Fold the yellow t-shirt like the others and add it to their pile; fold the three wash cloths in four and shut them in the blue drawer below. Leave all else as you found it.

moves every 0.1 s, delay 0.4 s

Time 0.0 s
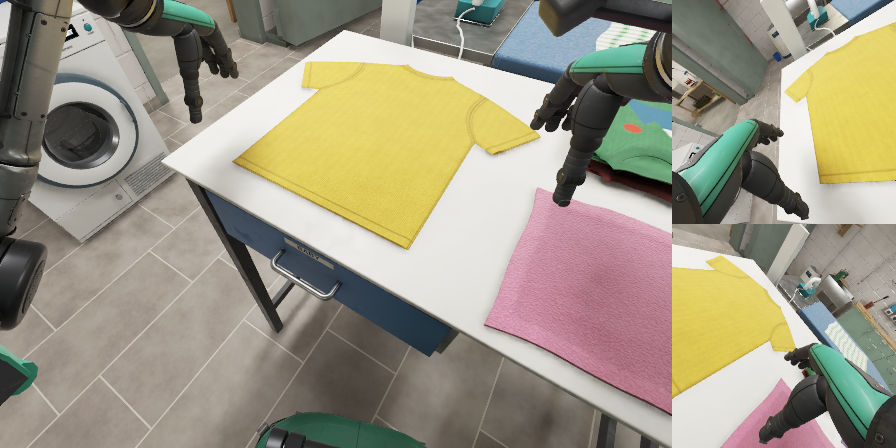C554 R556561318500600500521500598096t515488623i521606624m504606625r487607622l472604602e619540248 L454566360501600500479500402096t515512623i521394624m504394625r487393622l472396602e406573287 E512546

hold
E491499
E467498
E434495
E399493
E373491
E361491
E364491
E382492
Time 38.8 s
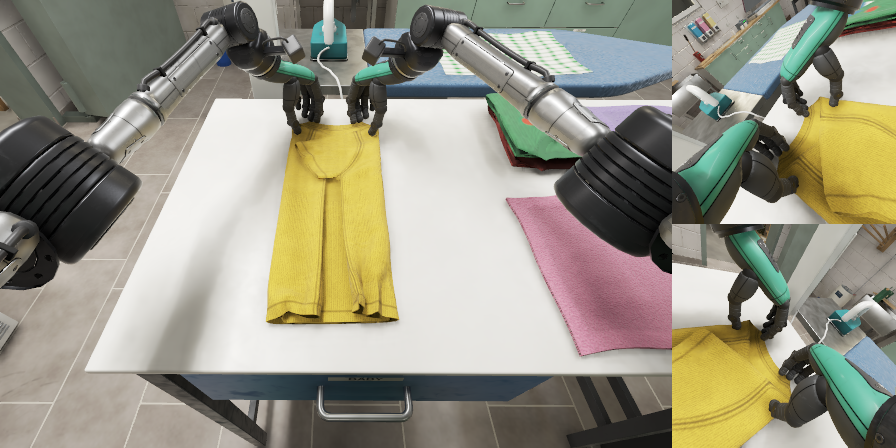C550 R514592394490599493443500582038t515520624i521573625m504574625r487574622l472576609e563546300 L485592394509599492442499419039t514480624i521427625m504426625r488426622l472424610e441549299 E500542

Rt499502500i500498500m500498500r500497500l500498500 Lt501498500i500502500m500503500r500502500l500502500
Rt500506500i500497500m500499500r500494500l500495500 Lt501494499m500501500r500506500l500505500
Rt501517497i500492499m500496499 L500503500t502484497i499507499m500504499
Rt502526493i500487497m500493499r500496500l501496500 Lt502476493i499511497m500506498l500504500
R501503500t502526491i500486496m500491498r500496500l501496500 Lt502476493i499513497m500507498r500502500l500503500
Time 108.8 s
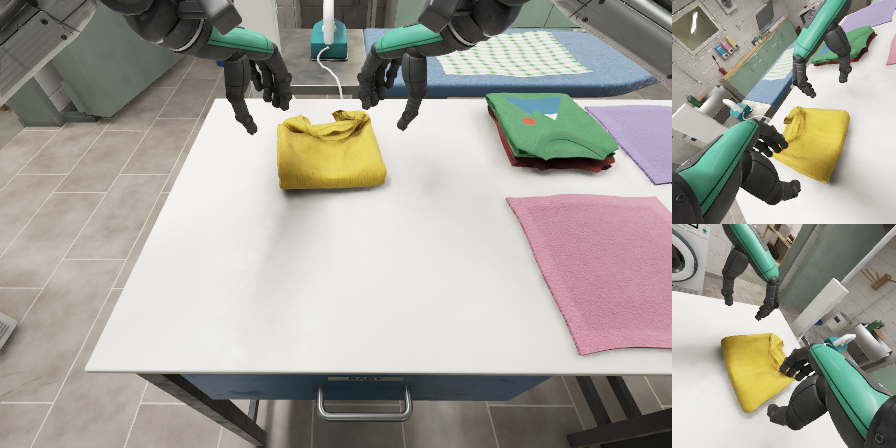C550 R518564358490599503433491573050t515514624i521580625m504580625r487580621l472582609e599544285 L475564355509600505445509417050t515486625i521421626m504420626r487420622l472417610e398552282 E500542

R497500502 L500501499500502500500t500494499i500503499m500502499l500504500
R494501504501500501500t500498500i500501500m500502500r500501500l500502500 L500502499501503499500t500498500i500502500m500502500l500501500
R490503508502501501500t500499500m500501500r500501500 L500505499502506499500t500498500i500502500m500501500r500504500l500505500
R487504512503501502500t500498500i500502500m500501500r500502500 L500507499502509499500t501489498i500506499m500504499r500506500l500507500
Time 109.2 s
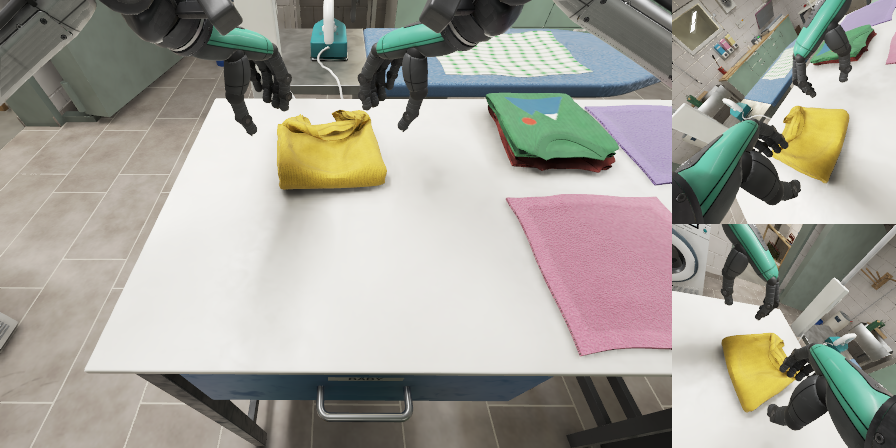C550 R518564358490599503433491573051t515514624i521580625m504580625r487580621l472582609e599544285 L475564355509600504445508417049t515485625i521421626m504421626r487420622l472418610e398552282 E500542

R483505514504501503500t500499500m500501500r500501500 L500509499503511499500t500499500i500502500m500502500r500502500l500500499
R480506516505501504500t500498500m500502500r500502500l501501500 L499510499504512499500t500497500i500504500m500505500r500506500l500502500
R479507516506501504500t500499500r500501500 L499512498504514499500t499499501i500503501r500506500l500505500
R479507516506501504500t500499500i500501500r500501500l500502500 L500513498504515498500i500505500m500507500l500508500
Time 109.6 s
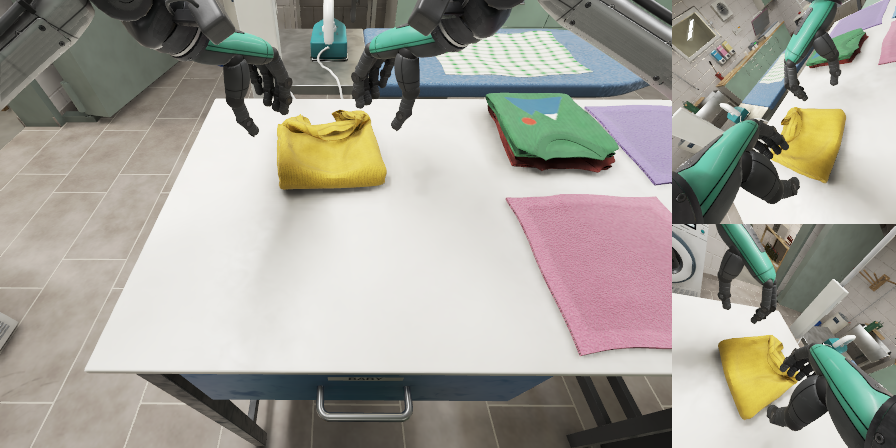C550 R515565360489599505433489574053t515513624i521581625m504581625r487581621l472584609e598544287 L476565354510599506440510421043t515481624i521424625m504423625r487424622l472422610e398553281 E500542

R480508515506501504500t500499500r500501500l500501500 L500514498504516497500t500497500i500505500r500505500
R482509513506501504500t500498500i500502500m500501500r500502500l500501500 L500515498504516497500t500496500i500506500m500506500r500506500l501505500
R485508510506501504500r500501500 L499515498503515497500t500496500i500505500m500505500l501505500e498506495
R488508507505502504500t500499500m500501500 L500514498503514496500t500494500i500506500m500505500r500506500l500505500
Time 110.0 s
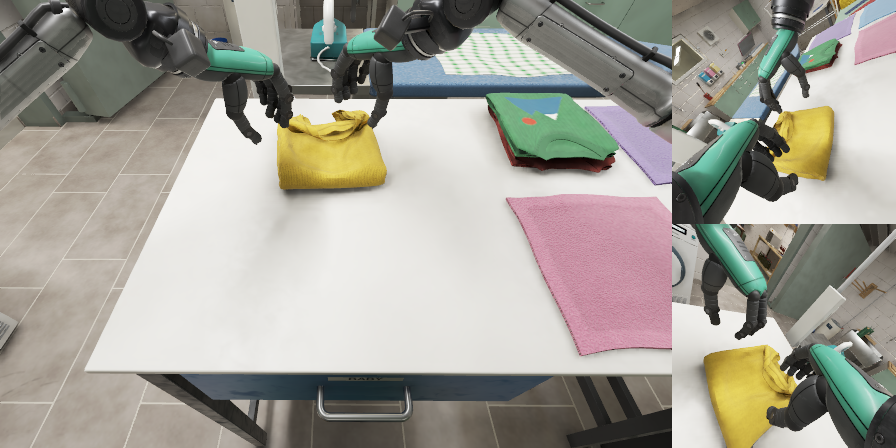C550 R505568368483598513435480573057t515511624i521582625m504583625r487583621l473586609e591547290 L476570354513599509425516436031t515476624i521430626m504429625r487432622l472429609e396556278 E500542

R491509504505502504500e500505499 L500513498503513496500i500506500m500505500r500505500l500505500
R494510501505502503500e502506497 L501513499502512497500t500496500i500506500m500505500r500505500l500505500
R496510501505502503500 L502513499501511497500t500496500i500505500m500505500l500505500
R496512500505502504500 L503512499501509496500t500496500i500506500m500505500r500504500l500505500
